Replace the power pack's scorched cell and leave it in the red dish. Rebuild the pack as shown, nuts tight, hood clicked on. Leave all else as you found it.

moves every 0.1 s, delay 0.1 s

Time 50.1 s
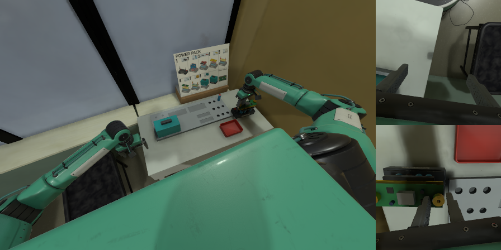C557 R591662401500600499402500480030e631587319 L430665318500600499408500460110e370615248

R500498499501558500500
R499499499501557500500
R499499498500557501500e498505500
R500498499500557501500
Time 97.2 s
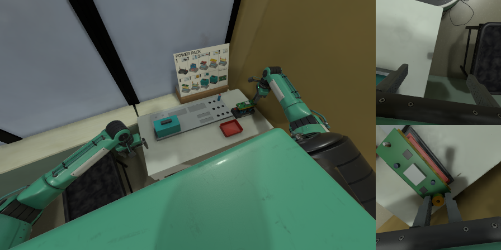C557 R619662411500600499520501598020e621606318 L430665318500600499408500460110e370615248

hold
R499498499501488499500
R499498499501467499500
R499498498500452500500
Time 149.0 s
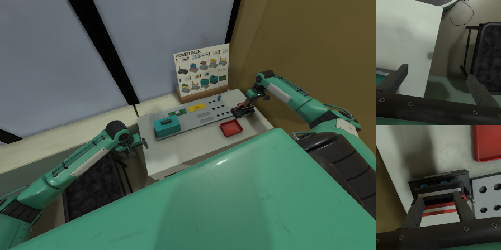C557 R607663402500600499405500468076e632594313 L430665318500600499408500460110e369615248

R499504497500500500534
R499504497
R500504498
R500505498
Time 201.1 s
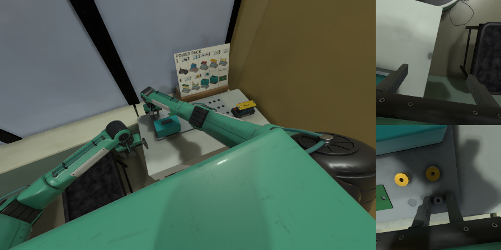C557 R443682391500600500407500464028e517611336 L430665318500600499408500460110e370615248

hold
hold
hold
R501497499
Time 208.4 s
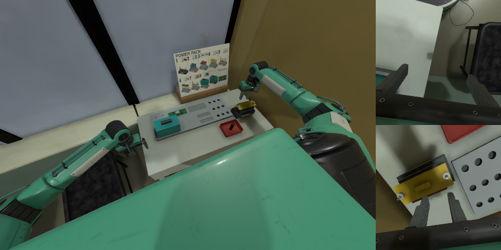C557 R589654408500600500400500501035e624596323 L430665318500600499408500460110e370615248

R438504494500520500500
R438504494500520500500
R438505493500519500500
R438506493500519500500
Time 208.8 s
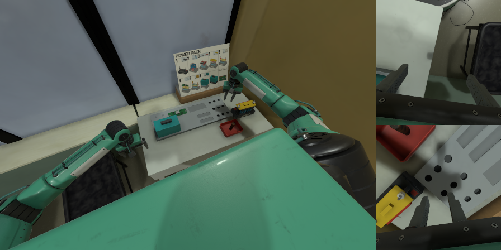C557 R559656406500600499406501533035e611606328 L430664318500600499408500460110e370615248

R438506494500520501500e459520513
R438507494500520501500e457518512
R439508494500519500500
R439509494500519500500
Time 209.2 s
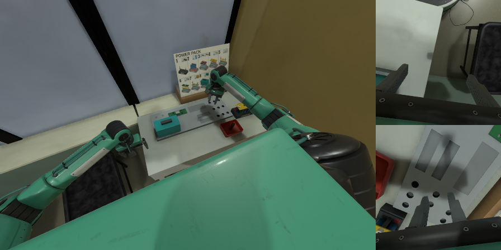C557 R536659404500600499418500557035e592615333 L430665318500600499408500460110e370615248

R439510494501520500500
R439510493501520500500
R440512493500519500500
R441513494500519500500
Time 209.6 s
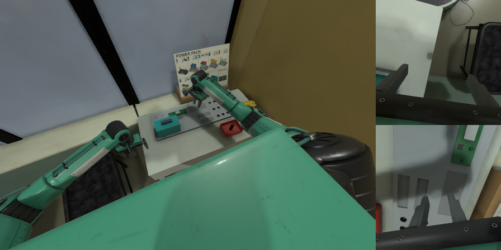C557 R506665401500600499440501580035e571622336 L430665318500600499408500460110e370615248

R443516494501518500500e450505502
R448516495501516501500
R462516496501512501500
R477514497500507500500
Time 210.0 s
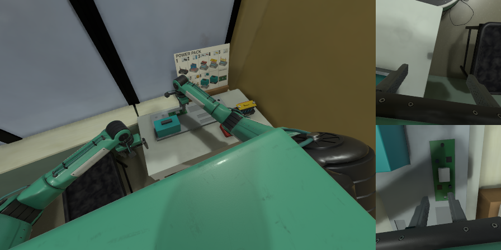C557 R486671400500600499460501591035e552623335 L430665318500600499408500460110e370615248

R490509498500503500500
hold
hold
hold
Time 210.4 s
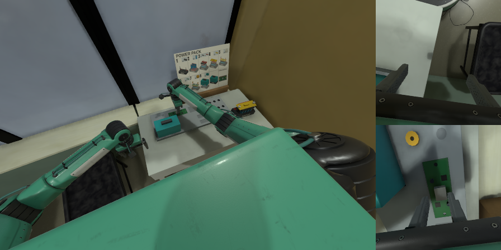C557 R482674399500600499464501593035e549624335 L430665318500600499408500460110e370615248

hold
hold
R501499500
R502500500
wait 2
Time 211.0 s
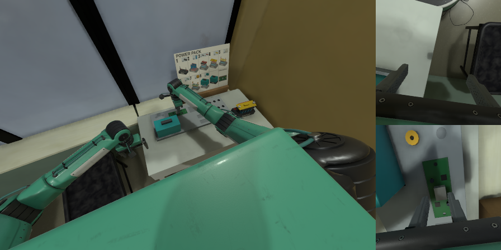C557 R482675400500600499464501593035e549624335 L430665318500600499408500460110e370615248

hold
R499505501501501500500
R498512503
R499516502
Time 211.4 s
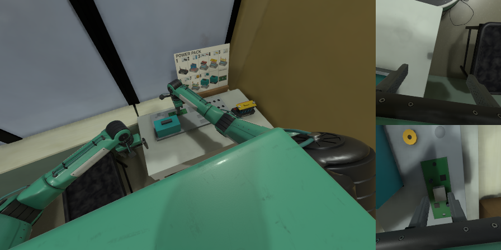C557 R482677400500600500464500593035e548624335 L430665318500600499408500460110e370615248

R500514500
R501509499
hold
hold
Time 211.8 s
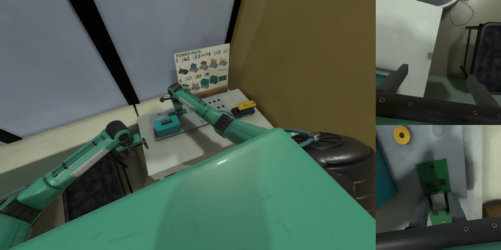C557 R482682401500600500464500593035e547624334 L430665318500600499408500460110e370615248

hold
R501499499500500500465
hold
hold
hold
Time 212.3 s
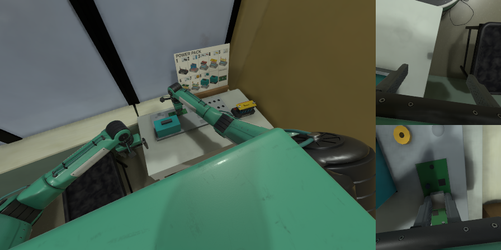C557 R482682401500600500464500593023e547624334 L430665318500600499408500460110e370615248

R502493499
R505482500
R515472502
R529464503
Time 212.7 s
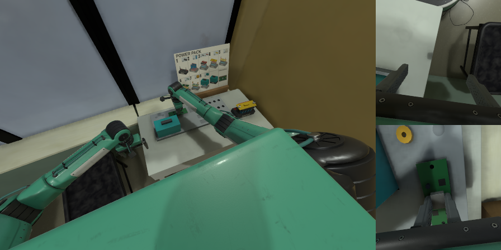C557 R485675401500600500464500593023e551624335 L430665318500600499408500460110e370615248

R543463504e535494506
R552467505499501500500e541493505
R558473506e542493502
R560477507e542493499
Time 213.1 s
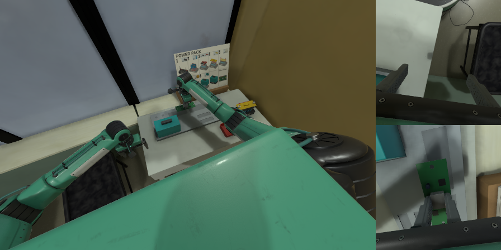C557 R505662403500600500465500594023e568622336 L430665318500600499408500460110e370615248

R561480507500501500500e541491498
R561483507e541491496
R562485507e540489495
R562487507
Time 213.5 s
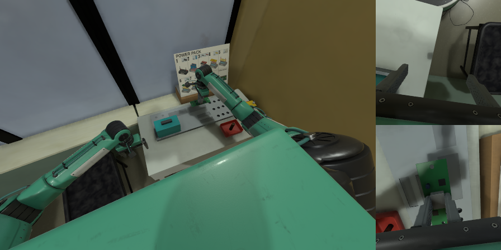C557 R528655406500600500466500594023e587618334 L430665318500600499408500460110e370615248

R562488507500501500500
R562490506
R562491507
R562492507500501499500
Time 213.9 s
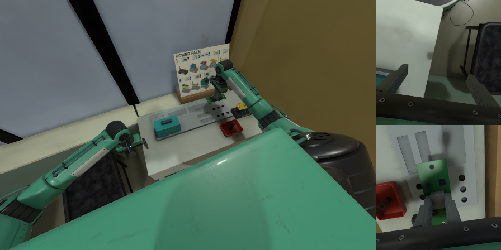C557 R559651410499600500467500594023e602613329 L430665318500600499408500460110e370615248

R563494507
R563496507e528482493
R561498506
R558501506500501500500
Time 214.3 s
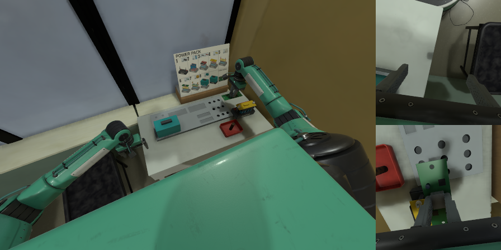C557 R583649413500600500467500595023e614605326 L430665318500600499408500460110e370615248

R549505505
R534508503
R518508501
R507507500
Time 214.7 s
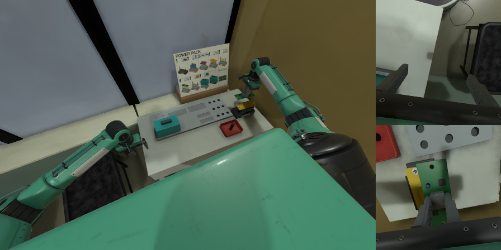C557 R601653416499600499468501595023e618603324 L430665318500600499408500460110e369615248

R501506499
R499505498
R499502498
hold
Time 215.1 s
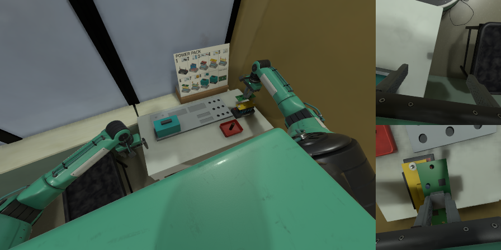C557 R602656416500600499468500595023e618604324 L430665318500600499408500460110e370615248

hold
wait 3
R499498498
hold
hold
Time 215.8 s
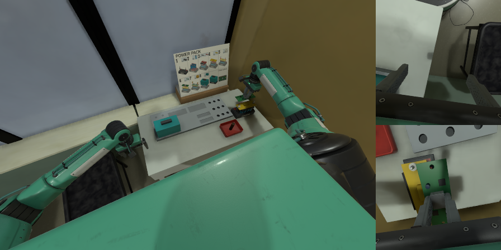C557 R602656415500600499468500595023e618604324 L430665318500600499408500460110e370615248

R499498499
hold
R501498494
R504498485
R506500478
R506503476
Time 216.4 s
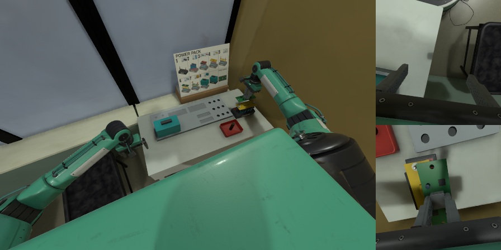C557 R603656412500600500468500595023e622604319 L430665318500600499408500460110e370615248

R504507482
R502511491
R500513497
R499513499
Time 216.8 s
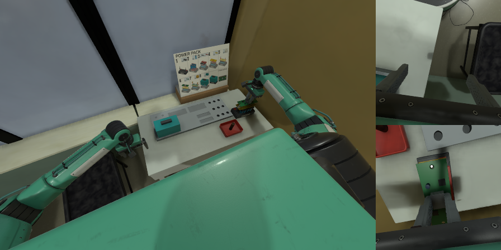C557 R604660406500600499468500595023e624605315 L430665318500600499408500460110e369615248

R499510499501500499500
R500504499
hold
hold
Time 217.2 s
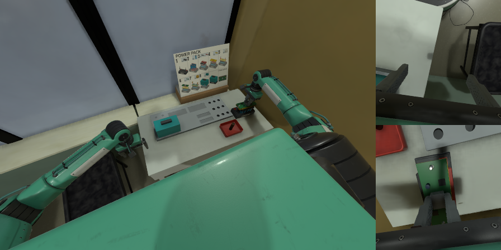C557 R604663406500600500468500595023e624606315 L430665318500600499408500460110e370615248

R500499499500500500512
hold
hold
R499492498
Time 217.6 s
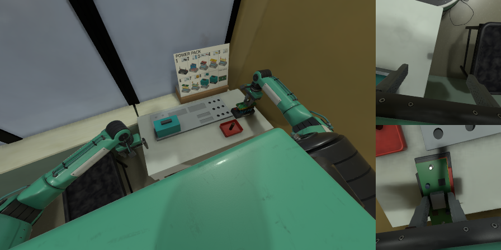C557 R604664406500600500468500595035e623606315 L430665318500600499408500460110e370615248

R499481498
R492472497500497500500
R480467496500491500500
R465470493500483500500e499492508
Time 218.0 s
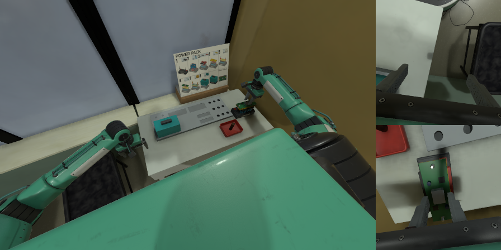C557 R600654405500600500463500593035e625603316 L430665318500600499408500460110e369615248

R451476491500475500500
R442482490500471500500
R439487489500470500500
R438491489500470500500
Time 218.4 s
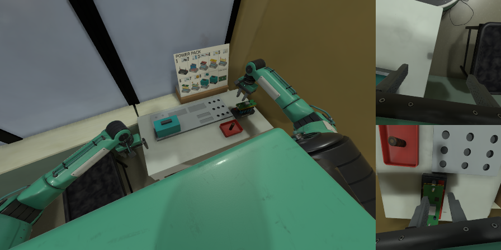C557 R581646402500600500433500574035e621603320 L430665318500600499408500460110e370615248

R438494489500470500500
R438496489500470500500
R438498489499470500500
R438499489499469501500
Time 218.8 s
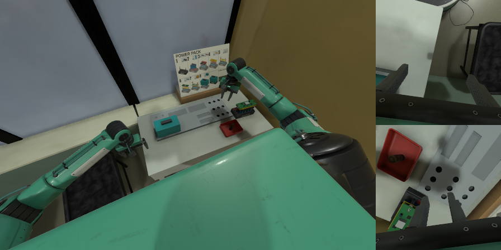C557 R554644398501600500407501537035e610608328 L430665318500600499408500460110e370615248

R438501489500469501500
R438502489500470500500
R438503489500470500500
R439505489500470501500
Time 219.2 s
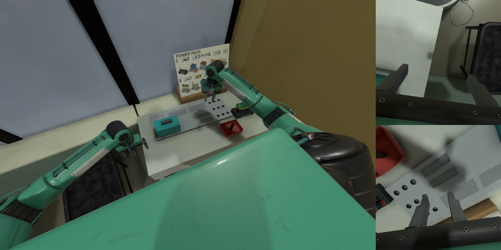C557 R527645394501600500400501492035e594611336 L430665318500600499408500460110e370615248

R440507489500470501500
R440509489500470500500
R439510489500470500500
R439513490500471500500
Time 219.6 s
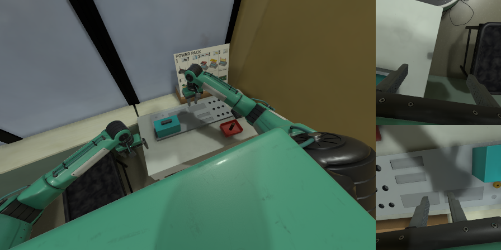C557 R501649390500600499414500448035e576613342 L430665318500600499408500460110e370615248

R441516490501471501500
R443519489501472501500
R444523490500473500500
R449529491500475500500
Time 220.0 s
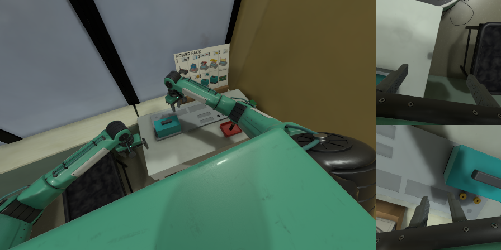C557 R476657386500600500444500417035e556613345 L430665318500600499408500460110e370615248

R457536492500478501500
R471535494500485501500
R486529497501493501500
R496519499501498501500
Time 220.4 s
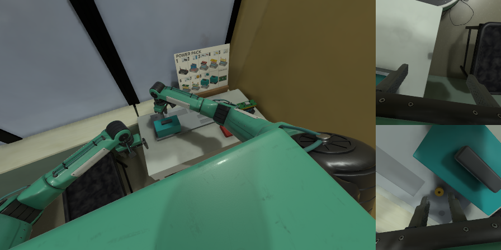C557 R459672383501600499469500405035e543614342 L430665318500600499408500460110e371615248

R500508499
hold
R501499499500500500500
R502499499500500500495
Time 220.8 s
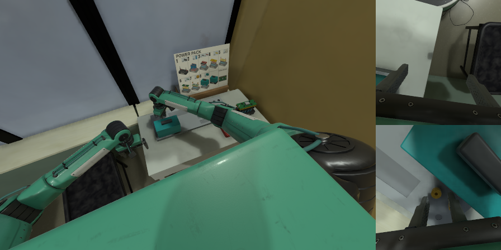C557 R459675383500600500470500405035e542615342 L430665318500600499408500460110e370615248

R502503500
R502510501
R502514501
R502515501
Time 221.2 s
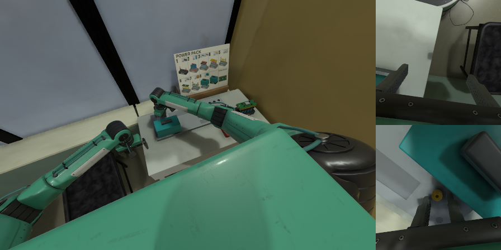C557 R459679384500600500470500405030e542616341 L430665318500600499408500460110e370615248

R502511501
R501505500
hold
hold
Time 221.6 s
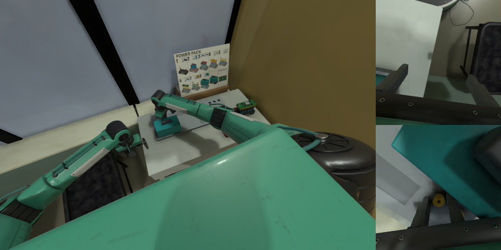C557 R459682384500600500470500405030e541616340 L430665318500600499408500460110e370615248

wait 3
R502499500
hold
hold
R501499499500500500470
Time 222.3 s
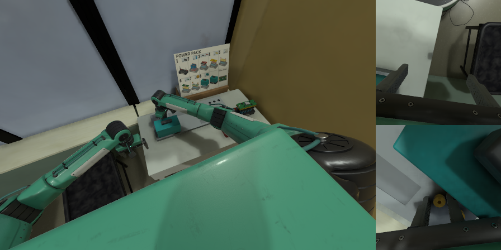C557 R460682384500600500470500405030e542616340 L430665318500600499408500460110e370615248

hold
hold
hold
hold
R501492499e501496504
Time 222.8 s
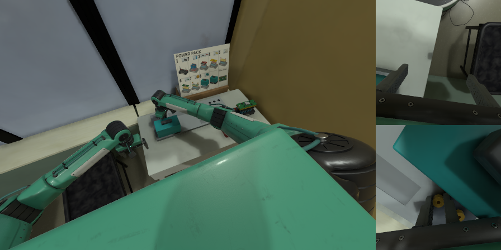C557 R460682384500600500470500405020e542617340 L430665318500600499408500460110e370615248

R501482499e503493507
R509468501500496500500
R521456502500491500500
R535452504500485500500
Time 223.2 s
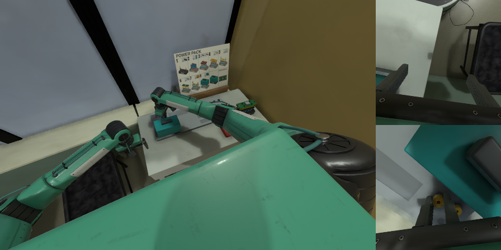C557 R464670385500600500476500403020e549613344 L430665318500600499408500460110e370615248

R547458506499479500500
R556465508499475500500
R560471508500472500500
R562477507500471500500
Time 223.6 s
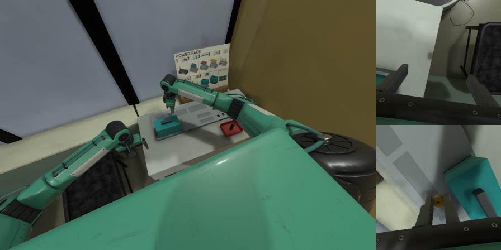C557 R486654388500600500511501401020e570606348 L430665318500600499408500460110e370615248

R563480508499471499500
R564483508499471499500
R564486508500470500500
R565489508500470500500
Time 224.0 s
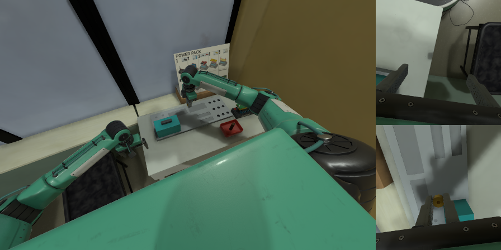C557 R509648391500600500548500412020e594597345 L430665318500600499408500460110e370615248

R565490508500470499500
R564492508500470499500
R564494508500470500500
R564495508500470500500
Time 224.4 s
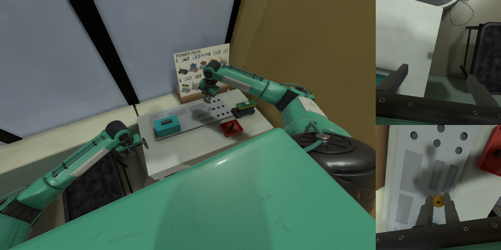C557 R537645395500600500581500442020e614587338 L430665318500600499408500460110e370615248

R565497508500470500500e535474480
R565499508500470499500
R564501508500470499500
R562505508500470500500
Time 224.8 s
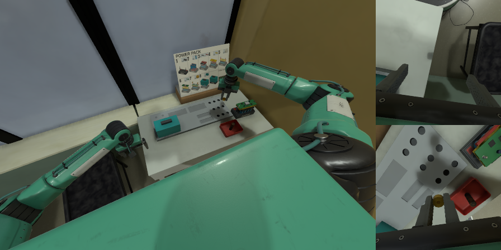C557 R569645399500600499599500489020e628577328 L430665318500600499408500460110e370615248

R560508507501471500500
R549511505501477500500
R532514503500485499500
R515513501500492499500
